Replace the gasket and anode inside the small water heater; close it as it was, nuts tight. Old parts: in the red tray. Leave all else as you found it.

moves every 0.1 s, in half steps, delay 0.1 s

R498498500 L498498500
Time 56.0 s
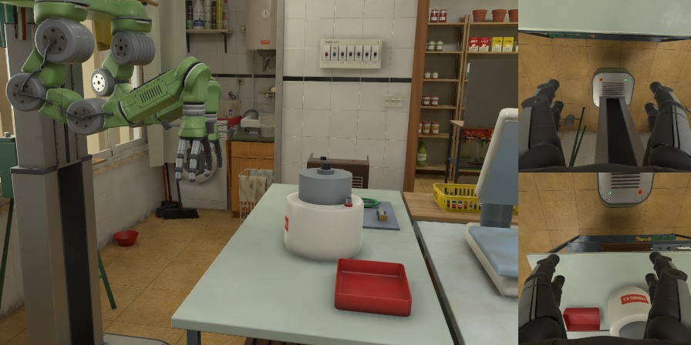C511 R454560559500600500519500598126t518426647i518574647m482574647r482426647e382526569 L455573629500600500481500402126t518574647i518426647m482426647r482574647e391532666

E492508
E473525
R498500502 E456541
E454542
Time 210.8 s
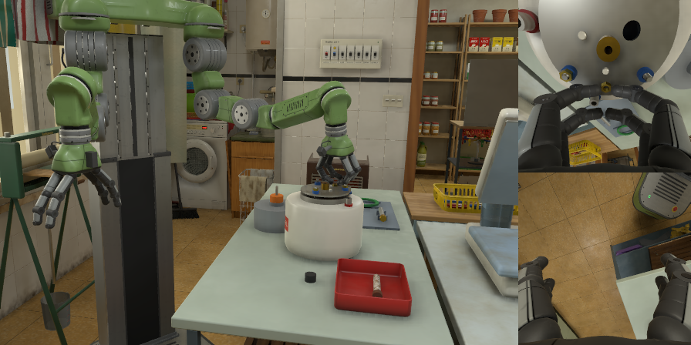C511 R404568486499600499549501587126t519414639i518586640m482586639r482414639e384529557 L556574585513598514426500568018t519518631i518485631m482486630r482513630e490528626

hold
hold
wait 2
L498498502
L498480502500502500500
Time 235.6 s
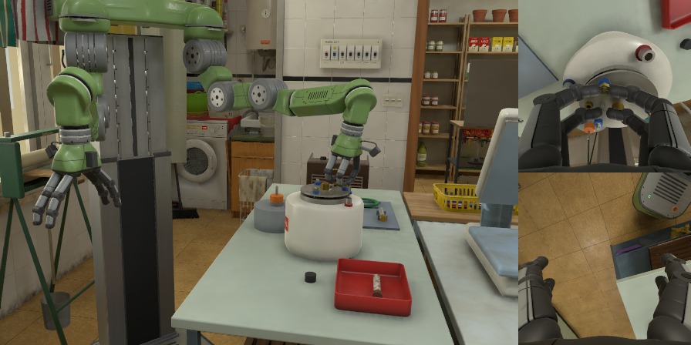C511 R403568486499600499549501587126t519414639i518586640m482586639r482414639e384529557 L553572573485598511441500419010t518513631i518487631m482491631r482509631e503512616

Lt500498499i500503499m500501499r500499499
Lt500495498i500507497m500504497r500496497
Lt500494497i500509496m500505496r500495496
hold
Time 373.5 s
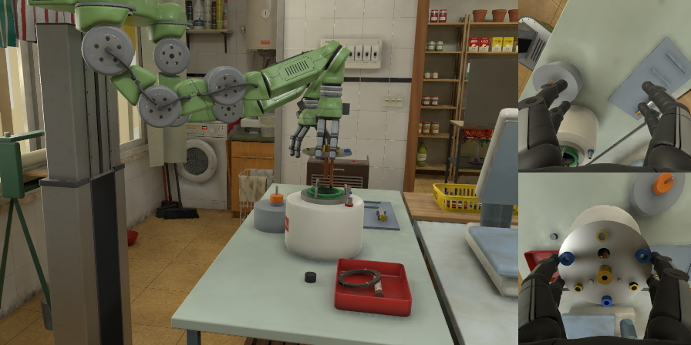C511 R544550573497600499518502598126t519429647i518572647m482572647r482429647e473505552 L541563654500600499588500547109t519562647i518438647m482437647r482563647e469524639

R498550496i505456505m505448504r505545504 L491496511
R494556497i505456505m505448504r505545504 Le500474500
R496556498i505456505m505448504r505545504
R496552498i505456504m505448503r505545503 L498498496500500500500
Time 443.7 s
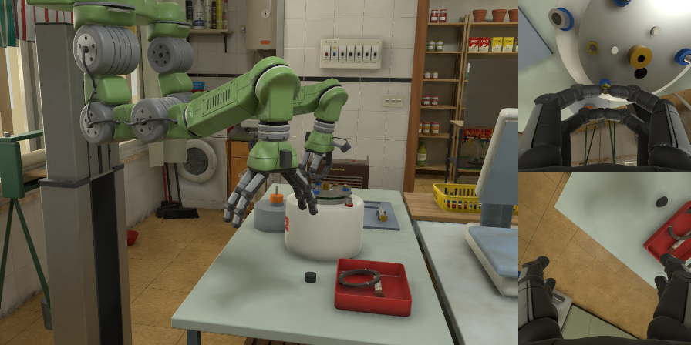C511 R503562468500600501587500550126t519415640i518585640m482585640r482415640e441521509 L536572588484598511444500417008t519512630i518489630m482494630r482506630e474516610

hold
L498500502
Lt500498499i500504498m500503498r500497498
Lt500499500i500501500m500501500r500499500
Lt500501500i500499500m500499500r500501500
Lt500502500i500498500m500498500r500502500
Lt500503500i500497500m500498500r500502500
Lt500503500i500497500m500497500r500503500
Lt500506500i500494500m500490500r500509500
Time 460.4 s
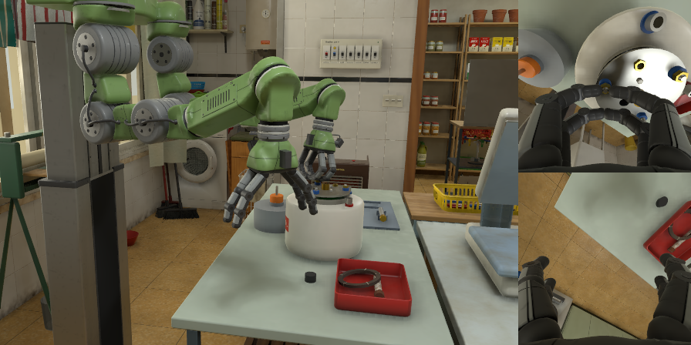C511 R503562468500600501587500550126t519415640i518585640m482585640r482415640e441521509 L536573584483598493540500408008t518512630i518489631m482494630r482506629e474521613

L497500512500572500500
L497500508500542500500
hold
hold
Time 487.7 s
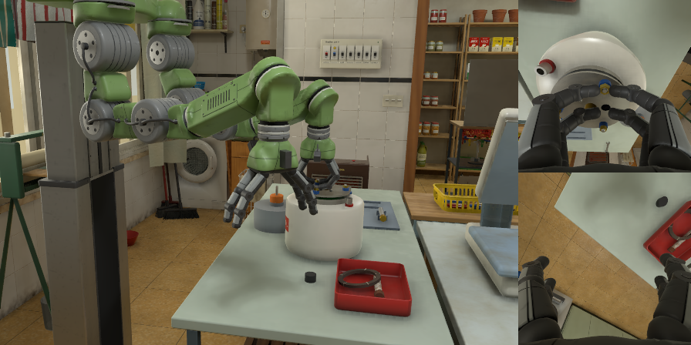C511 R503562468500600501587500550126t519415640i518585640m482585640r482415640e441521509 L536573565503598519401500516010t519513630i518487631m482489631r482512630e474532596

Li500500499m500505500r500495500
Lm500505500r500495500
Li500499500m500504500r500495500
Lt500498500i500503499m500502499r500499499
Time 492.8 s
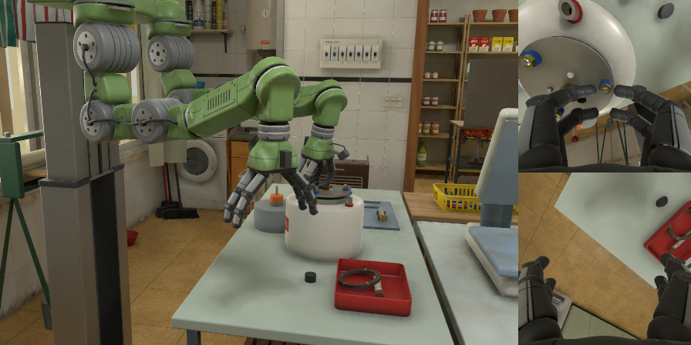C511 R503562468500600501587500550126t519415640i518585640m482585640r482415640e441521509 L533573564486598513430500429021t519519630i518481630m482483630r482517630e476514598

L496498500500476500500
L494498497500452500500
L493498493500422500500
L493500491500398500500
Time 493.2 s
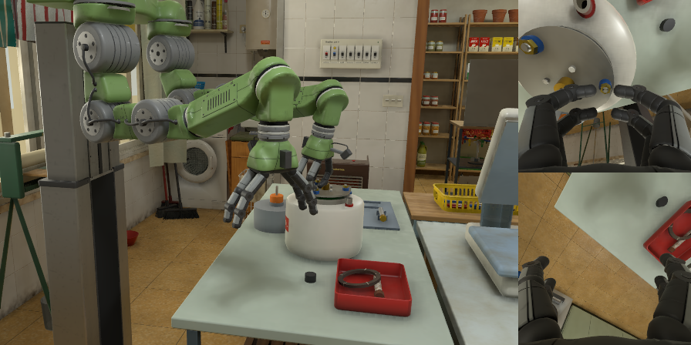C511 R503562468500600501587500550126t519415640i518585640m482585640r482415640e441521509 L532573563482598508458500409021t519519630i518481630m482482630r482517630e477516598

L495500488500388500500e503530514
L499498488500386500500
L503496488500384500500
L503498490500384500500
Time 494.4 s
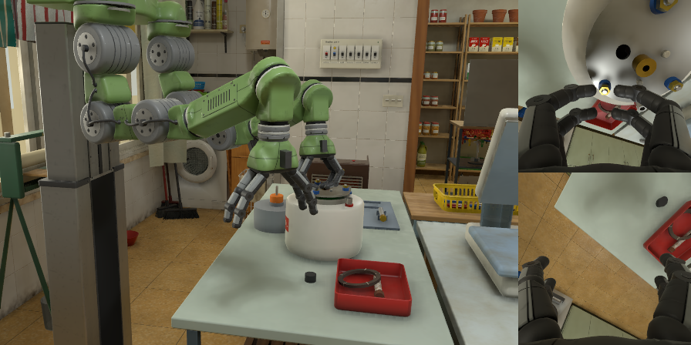C511 R503562468500600501587500550126t519415640i518585640m482585640r482415640e441522509 L538573557509598484586500550021t519519630i518481630m482482630r482517630e471542603

L509498513500386500500
L507498513500384500500
L504498516500384500500
L500498516500388500500
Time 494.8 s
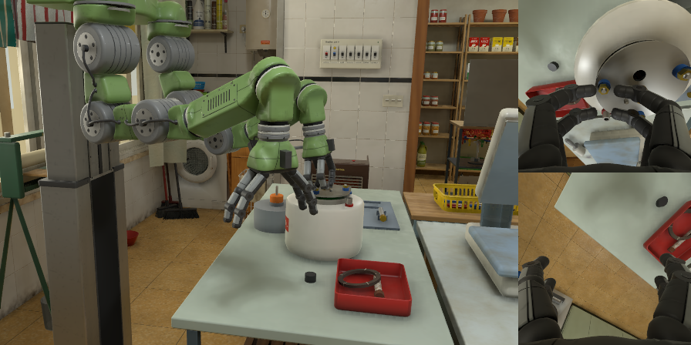C511 R503562468500600501587500550126t519415640i518585640m482585640r482415640e441522509 L540573560518598496519500598021t519519630i518481630m482482630r482517630e470544601

L499498514500404500500
L497498512500426500500
L497498508500458500500
hold
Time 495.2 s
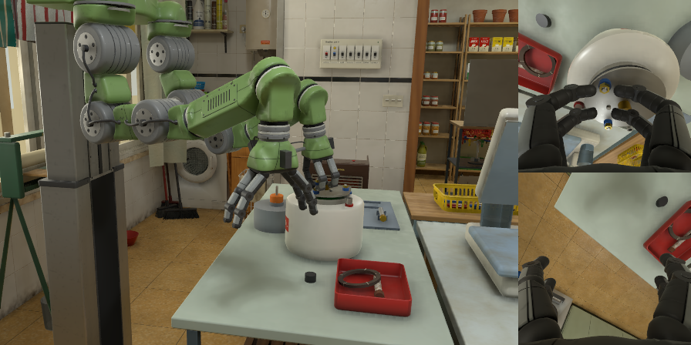C511 R503562468500600501587500550126t519415640i518585640m482585640r482415640e441522509 L540573562518598507465500594021t519519630i518481630m482482630r482517630e471543599

hold
hold
Lt500495500i500505500m500505500r500496500
hold
hold
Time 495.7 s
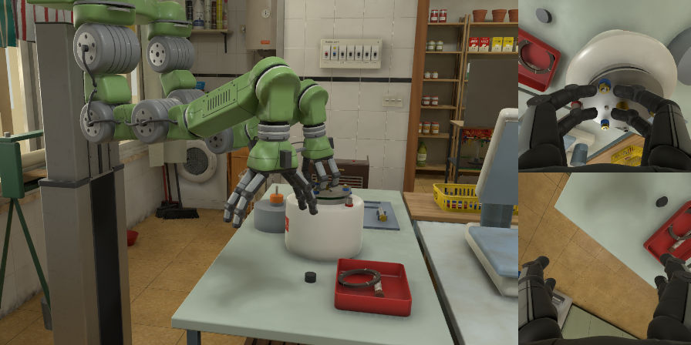C511 R503562468500600501587500550126t519415640i518585640m482585640r482415640e441522509 L540573562517598507465500594015t519515630i518484630m482485630r482515630e471542598

Lt499497500i500505500m500505500r500496500
Li500505500m500505500r500496500
Lt500497500i500502500m500505500r500496500
Lt500497500i500499500m500505500r500496500
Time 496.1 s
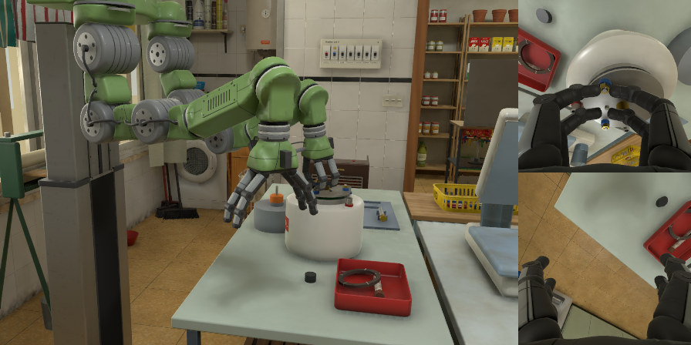C511 R503562468500600501587500550126t519415640i518585640m482585640r482415640e441522509 L540573562517598507465500594009t518512630i518488631m482491630r482511630e471542598

Lt500501500m500505500r500496500
Lm500504500r500496500
Lr500496500
Lt500498500i500503499m500502499r500499499
Lt500496498i500506497m500505496r500496497
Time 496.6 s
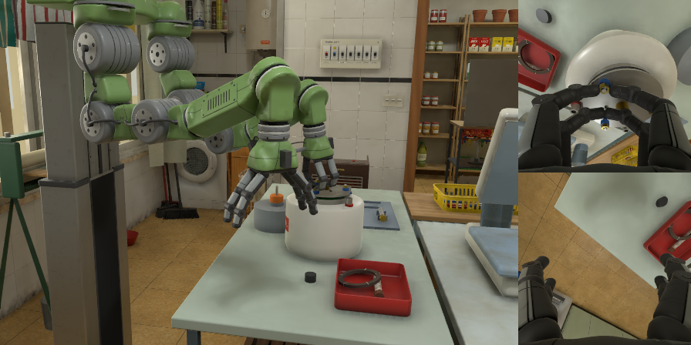C511 R503562468500600501587500550126t519415640i518585640m482585640r482415640e441522509 L540573562517598507465500594009t518512630i518487630m482494631r482508631e471542598

hold
Lt500496499m500505497r500495498
L498500502500512500500i500506498r500495498
L498500498500534500500i500507497m500506497
L499500494500562500500t500496498r500495497
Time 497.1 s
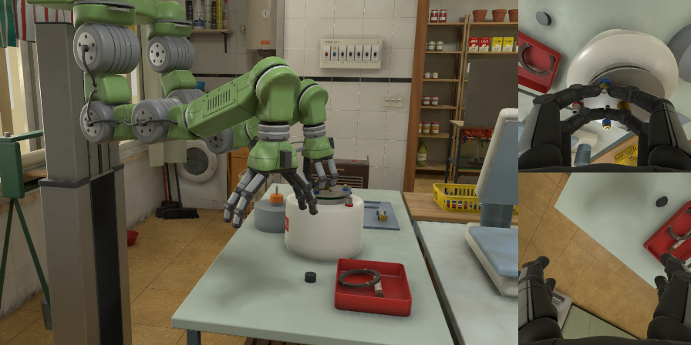C511 R503562468500600501587500550126t519415640i518585640m482585640r482415640e441522509 L540572562518598506471500596008t518511630i518487630m482495630r482507630e471542599

L499500490500588500500
L495500488500604498500
L493500489498612498500
L489500491498612500500
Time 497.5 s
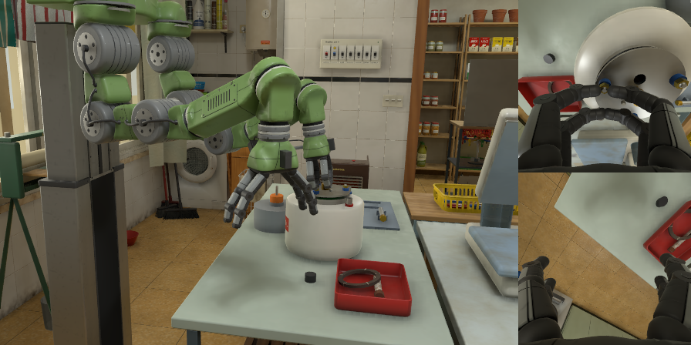C511 R503562468500600501587500550126t519415640i518585640m482585640r482415640e441522509 L540572559517598491545500589008t518511630i518487630m482495630r482507630e470543602

L487500493500612500500
L485500495500610500500
L484500498500610500500
L484500500498612500500
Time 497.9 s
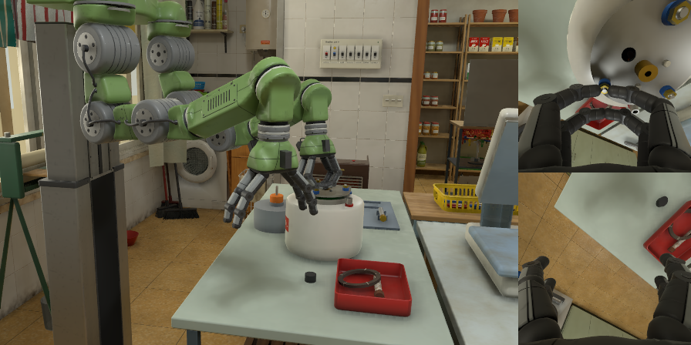C511 R503562468500600501587500550126t519415640i518585640m482585640r482415640e441522509 L537572556505598482596500528008t518511630i518488630m482495630r482507630e472540603

L482500504498612500500
L482500506500610500500
L485500510500610500500
L485500512500610500500
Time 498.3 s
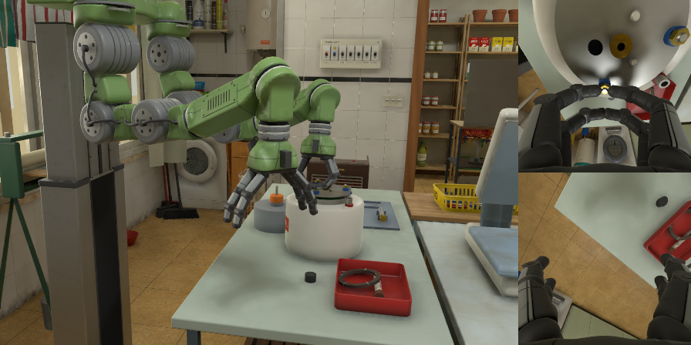C511 R503562468500600501587500550126t519415640i518585640m482585640r482415640e441522509 L534572557490598484586501449008t518511630i518488630m482495630r482507630e475533603

L487500515498610500500
L490500517498610500500
L492500519500612500500
L496500517500602500500
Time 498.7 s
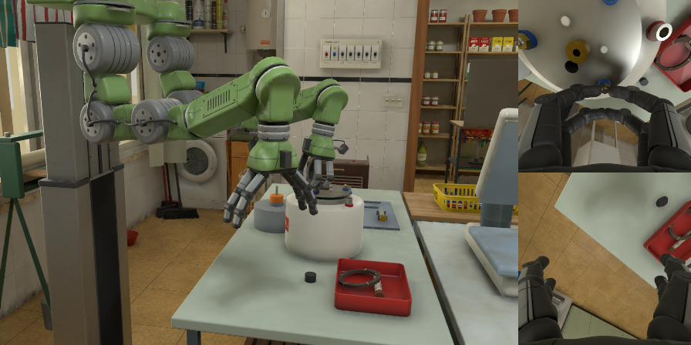C511 R503562468500600501587500550126t519415640i518585640m482585640r482415640e441522509 L531572560481598496521500402008t518512630i518488630m482495630r482507630e477522600

L497500514500584500500
L497500512500556500500
L499500508500526500500
hold
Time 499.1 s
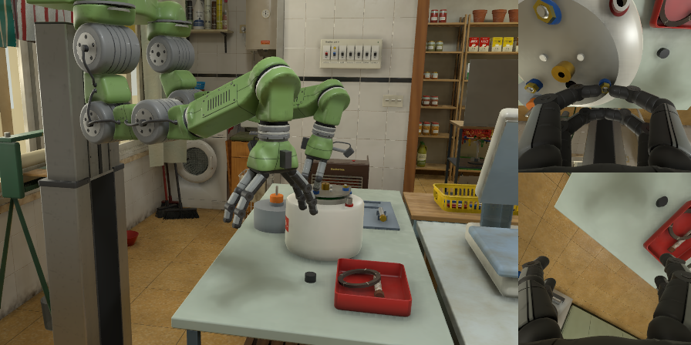C511 R503562468500600501587500550126t519415640i518585640m482585640r482415640e441522509 L531572562481598505478500402009t518512631i518488630m482495630r482507630e477517599

hold
Lt500496498i500504498m500504498r500496498
Lt500499499i500501499m500502499r500499499
Lt500501500i500499500m500499500r500501500
Lt500502500i500498500r500501500
Lt500502500i500497500m500498500r500502500
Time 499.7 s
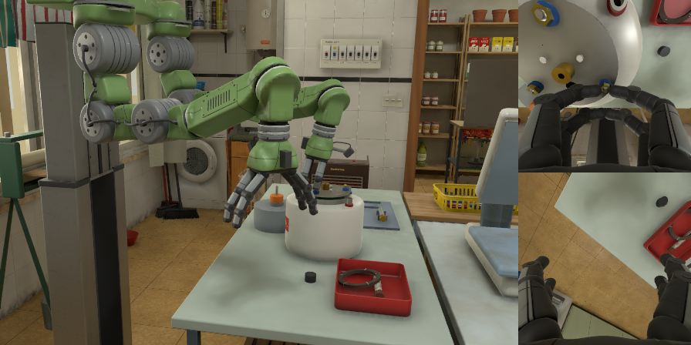C511 R503562468500600501587500550126t519415640i518585640m482585640r482415640e441522509 L531572562481598505478500402010t518513631i518488630m482494630r482508630e477517599

Lt500503500i500497500m500497500r500502500
Lt500506500i500494500m500493500r500507500
Lt500510500i500489500m500485500r500513500
Lt500507500i500492500m500486500
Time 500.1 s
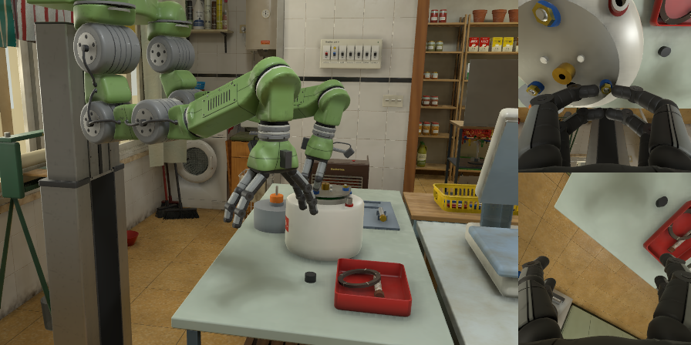C511 R503562468500600501587500550126t519415640i518585640m482585640r482415640e441522509 L532573562481598505478500402019t518518631i518483630m482490630r482512630e477517599

Li500496500
hold
Lr500502500
hold
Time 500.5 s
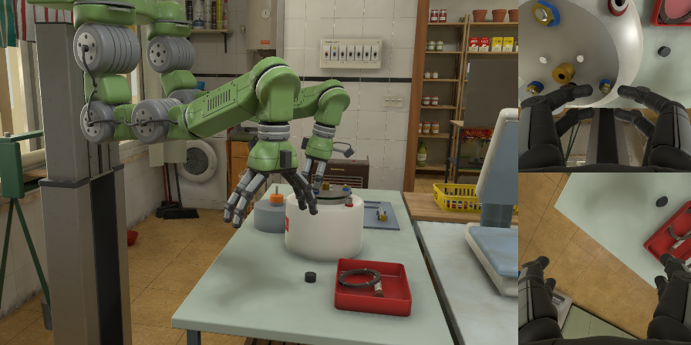C511 R503562468500600501587500550126t519415640i518585640m482585640r482415640e441522509 L532573562481598505478500402031t518524631i518477630m482477630r482523630e477517599

hold
L498496504
L501478508500498498500
L506462518500494498500
L525468548500484498500
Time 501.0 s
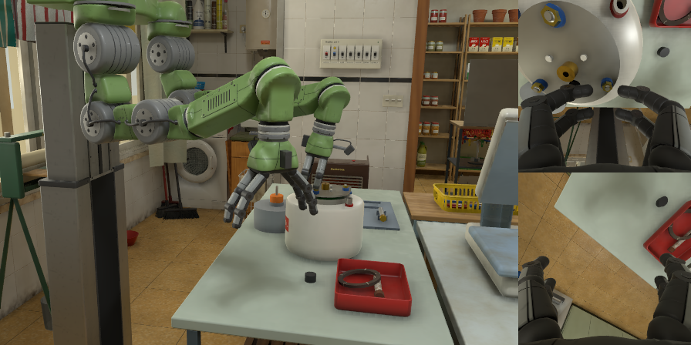C511 R503562468500600501587500550126t519415640i518585640m482585640r482415640e441522509 L532569563482598504480500402031t518524631i518477630m482477630r482523630e477515600

L542484578502474500500
L551494605502468500500
L554496619504464498500
L549496626504460496500
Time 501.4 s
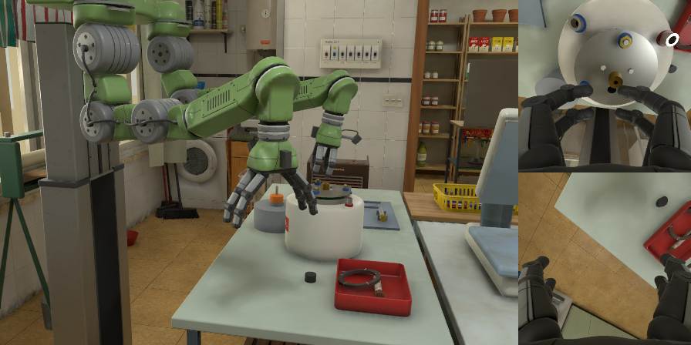C511 R503562468500600501587500550126t519415640i518585640m482585640r482415640e441522509 L541567580481598502499501400031t518524631i518477630m482477630r482523630e481513606

L541496629504460496500
L533496629504462496500
L525494632506462495500
L517494633506462497500
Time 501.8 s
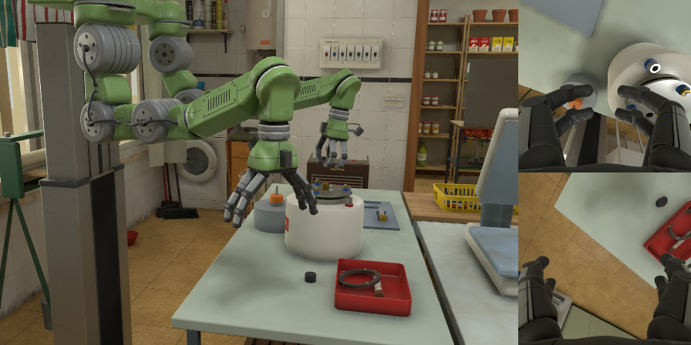C511 R503562468500600501587500550126t519415640i518585640m482585640r482415640e441522509 L551566611484599499531504405031t518524631i518477630m482477630r482523630e484514622

L513494633504462498500
L505496632504462498500
L497496633506462495500
L489496634506460495500
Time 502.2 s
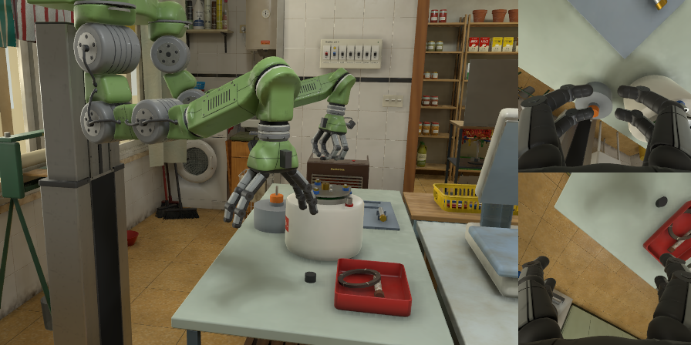C511 R503562468500600501587500550126t519415640i518585640m482585640r482415640e441522509 L553565636486599497554505416031t518524631i518477630m482477630r482523630e485514631

L481494633504460498500
L473494629504462498500
L469494628506462497500
L460494627506462497500
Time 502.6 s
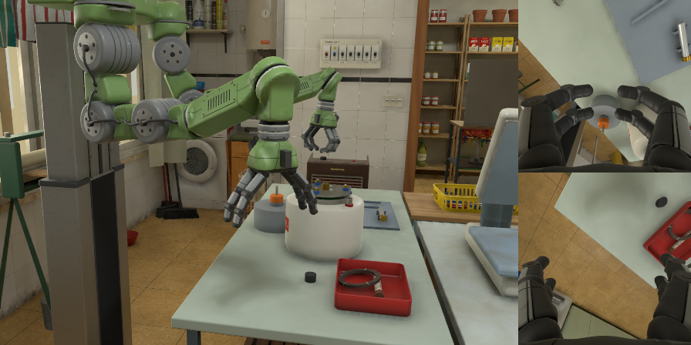C511 R503562468500600501587500550126t519415640i518585640m482585640r482415640e441522509 L548564667490599496579505438031t518524631i518477630m482477630r482523630e482516647

L452496625504462498500
L446496620504462498500
L440494619506462497500
L433494615506462497500
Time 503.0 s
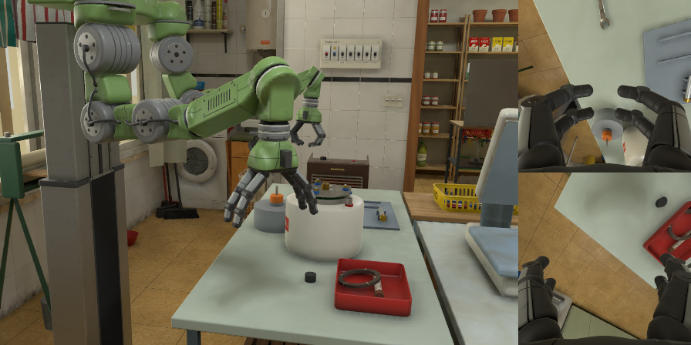C511 R503562468500600501587500550126t519415640i518585640m482585640r482415640e441522509 L539564691493600496592505460031t518524631i518477630m482477630r482523630e478516656

L427494610504462496500
L420494604504460498500
L414494601504460498500
L407494598506462497500
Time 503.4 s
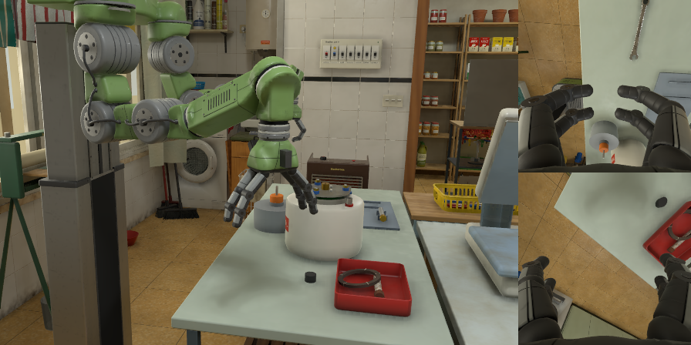C511 R503562468500600500587500550126t519415640i518585640m482585640r482415640e442521509 L521563717497600497600503492031t518524631i518477630m482477630r482523630e468518668

L405494592506462497500
L407494580504464498500
L416496565504470500500
L431496549504476500500
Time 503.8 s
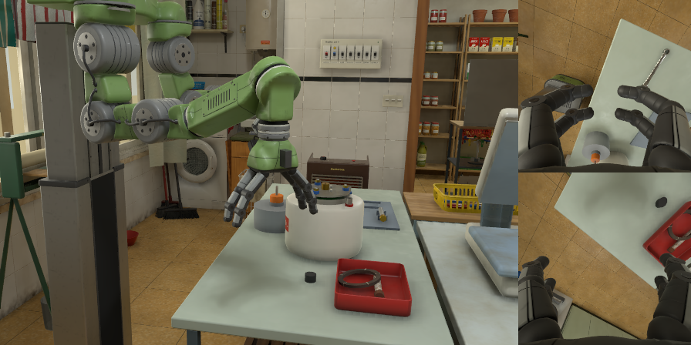C511 R503562469500600500587500550126t519415640i518585640m482585640r482415640e442522509 L502562735499600499598501518031t518524631i518477630m482477630r482523630e459519675

L449496533502482500500
L471496515
hold
hold
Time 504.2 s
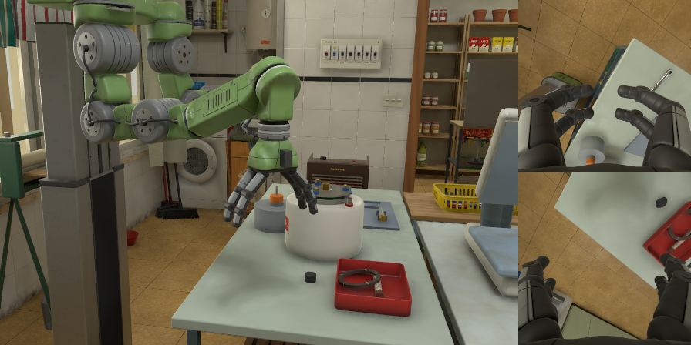C511 R503562469500600500587500550126t519415640i518585640m482585640r482415640e442522509 L495562740500600499597500526031t518524631i518477630m482477630r482523630e456520677

hold
hold
hold
L498498496
L499498494
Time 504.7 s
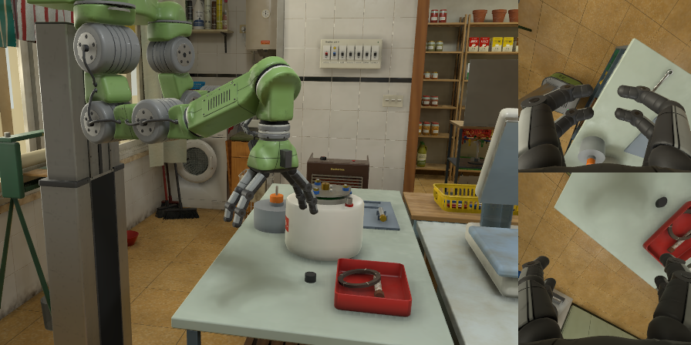C511 R503562468500600500587500550126t519415640i518585640m482585640r482415640e442522509 L495562739499600500597501526031t518524631i518477630m482477630r482523630e456520677

hold
hold
hold
B499502497
B496508487
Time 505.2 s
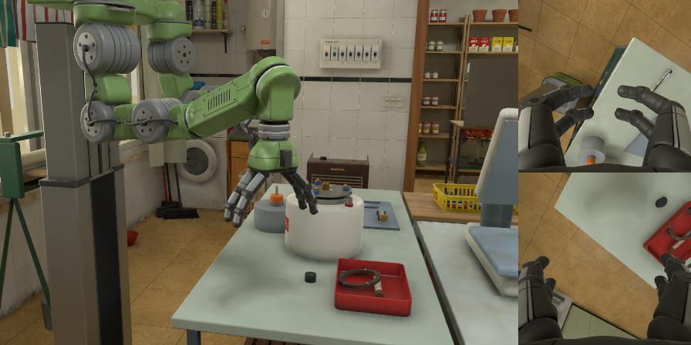C511 R503562468500600500587500550126t519415640i518585640m482585640r482415640e442522509 L496562739499600500597501526031t518524631i518477630m482477630r482523630e456520676

B492518471
B489529455
B486537443
B484543435
